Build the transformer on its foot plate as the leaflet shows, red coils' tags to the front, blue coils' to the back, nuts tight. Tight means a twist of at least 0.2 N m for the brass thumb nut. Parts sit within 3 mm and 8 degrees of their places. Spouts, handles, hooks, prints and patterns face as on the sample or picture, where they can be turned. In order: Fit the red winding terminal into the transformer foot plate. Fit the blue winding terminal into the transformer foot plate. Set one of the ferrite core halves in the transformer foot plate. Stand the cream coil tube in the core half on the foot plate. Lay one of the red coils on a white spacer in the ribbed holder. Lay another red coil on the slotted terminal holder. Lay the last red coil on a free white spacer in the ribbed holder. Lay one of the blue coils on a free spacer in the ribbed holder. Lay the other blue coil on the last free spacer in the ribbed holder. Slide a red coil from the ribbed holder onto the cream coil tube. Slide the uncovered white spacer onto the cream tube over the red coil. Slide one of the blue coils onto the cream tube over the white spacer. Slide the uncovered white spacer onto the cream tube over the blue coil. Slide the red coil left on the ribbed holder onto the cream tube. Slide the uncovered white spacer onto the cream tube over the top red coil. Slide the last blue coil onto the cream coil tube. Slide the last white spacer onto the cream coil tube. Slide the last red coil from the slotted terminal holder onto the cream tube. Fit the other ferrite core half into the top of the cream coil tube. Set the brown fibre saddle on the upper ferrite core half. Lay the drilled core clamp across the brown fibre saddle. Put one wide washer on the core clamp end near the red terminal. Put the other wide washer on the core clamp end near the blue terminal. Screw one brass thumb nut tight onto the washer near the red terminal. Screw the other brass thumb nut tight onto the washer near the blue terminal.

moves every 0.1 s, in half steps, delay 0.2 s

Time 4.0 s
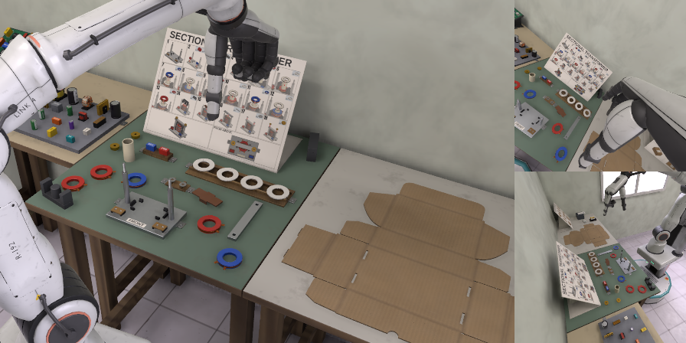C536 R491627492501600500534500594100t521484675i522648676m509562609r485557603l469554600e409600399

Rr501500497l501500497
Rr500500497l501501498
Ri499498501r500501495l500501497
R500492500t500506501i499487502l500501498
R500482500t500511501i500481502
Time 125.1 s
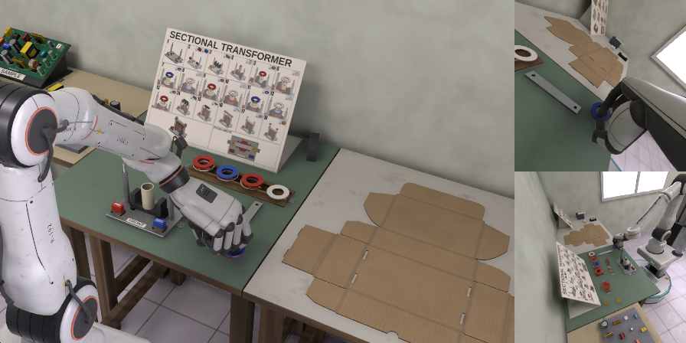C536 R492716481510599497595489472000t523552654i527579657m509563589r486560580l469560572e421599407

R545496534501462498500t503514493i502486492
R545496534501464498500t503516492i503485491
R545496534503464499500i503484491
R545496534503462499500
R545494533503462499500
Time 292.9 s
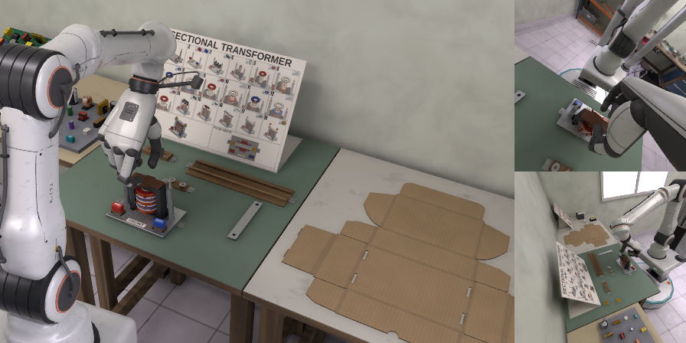C536 R444695513509599513458515411021t524537655i524596657m509561605r486557593l470555584e418601441

hold
R501490498
R501480498
R500478500
R500482500
R501490498
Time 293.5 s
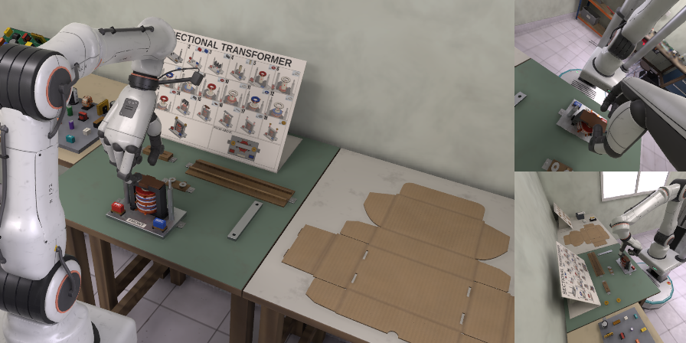C536 R444691513508599513457515411021t524537655i524596657m509561605r486557594l470555584e418601441

hold
hold
hold
B497503500
R500498500 B490513500
B481525500
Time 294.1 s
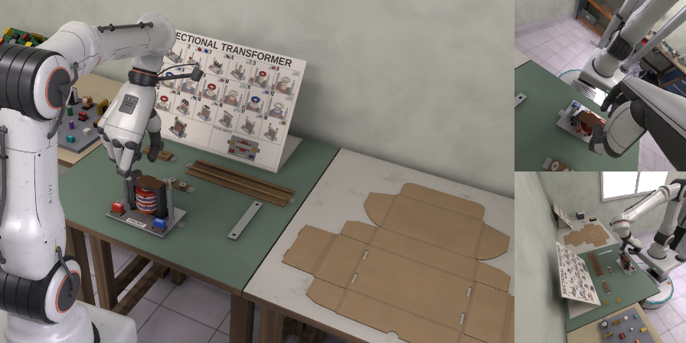C536 R444690513509599513458515411021t524537655i524596657m509561605r486557594l470555584e417601440

B477531500
B479528500
B486518500
hold
hold
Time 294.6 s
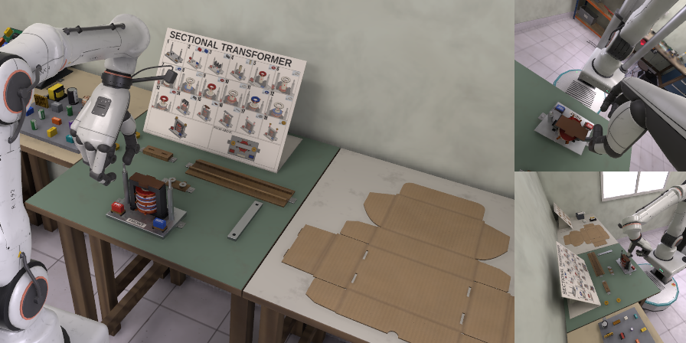C536 R427690508509599513458515411021t524537655i524596657m509561606r486557594l470555584e401601435

hold
hold
hold
hold
hold
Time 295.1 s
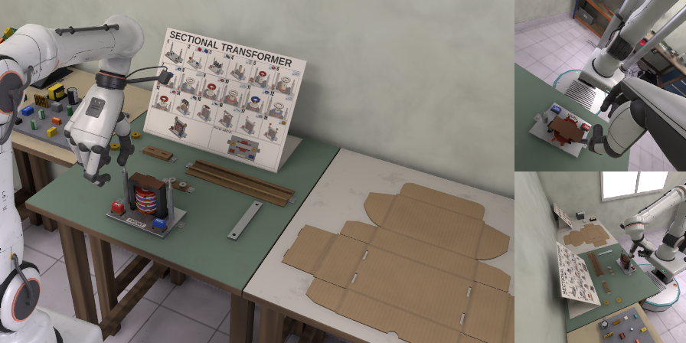C536 R427690508509599513458515411021t524537655i524596657m509561606r486557594l470555584e401601435

R505484498500498500500
R513472499500492500500t501503500i501497500
R530480499497482501500t500502499i500497499m500500499r499500499
R547498501497472501500t501505499i501495498m500500497r499501497l500501498
R558510501497466501500t500499500i500499500m499500500r500501500l500500501
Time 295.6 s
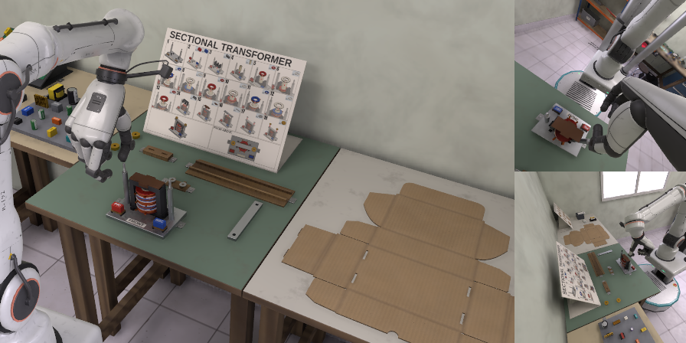C536 R431686508507599513464514408018t524539655i524594657m509561605r486557594l470555584e402601436

R562510501496466500500t500502499i500497499m500500499r500500499l500500499
R562510501496464500500t500499501i500501501m500500502r500500501l500499501
R559510502496464499500t500501500
R560510500496464499500t500500501r500500501
R560510500496464499500
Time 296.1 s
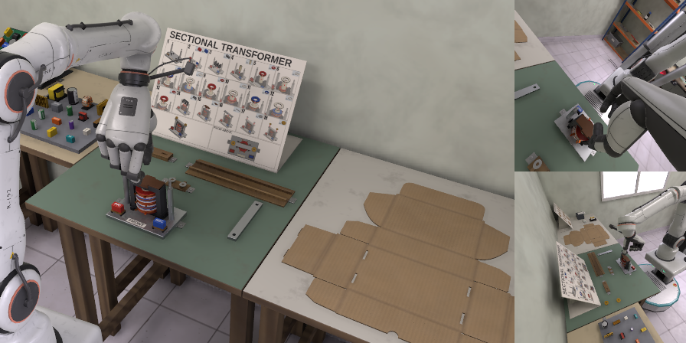C536 R446689508501599511496511401015t524540654i525593656m509561605r486557593l469555584e405602440

R559510502497464497500
R561510502497464497500
R562510501497464497500
R560510500497464497500
R558510499497464497500
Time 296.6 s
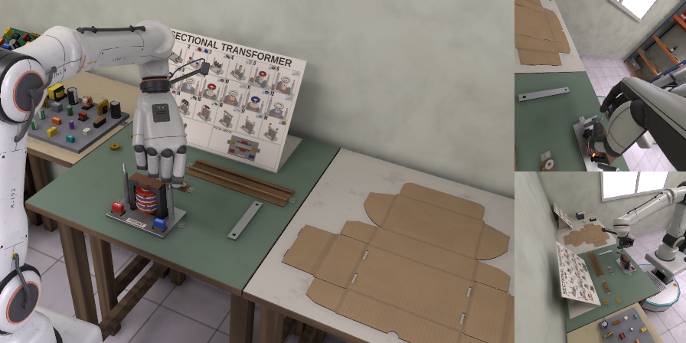C536 R463692508498600507530507405016t524540655i525593657m509561605r486557594l469555584e407603442

R558510501497464497500
R559508502498464495500
R560508500498462495500
R558508499500462496500
R558510501500464496500
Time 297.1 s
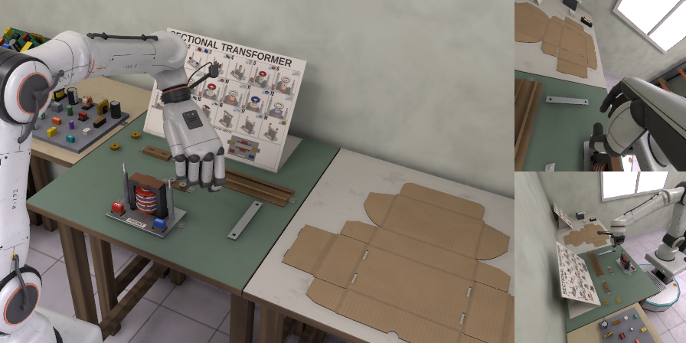C536 R479695508498600502561503421016t524540655i525593657m509561605r486557594l469555584e409603442

R558512501498464495500
R558520501498464495500
R558534501500464496500
R554550499500468494500
R539566500502476494500
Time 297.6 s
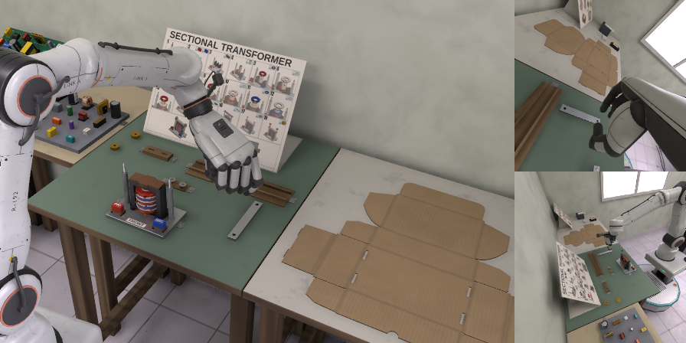C536 R496701508499600499584500446016t524540655i525593657m509561605r486557594l469555584e412603441

R522572500501486496500
R509560499501494496500
R503538499
R499522497
R498512499
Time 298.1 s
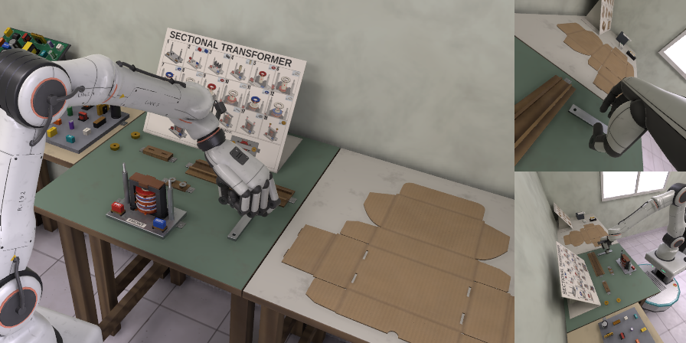C536 R502717509502600499590498457016t524540655i525593657m509561605r486557594l469555584e415605444

R498504499
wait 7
R498500499
hold
hold
hold
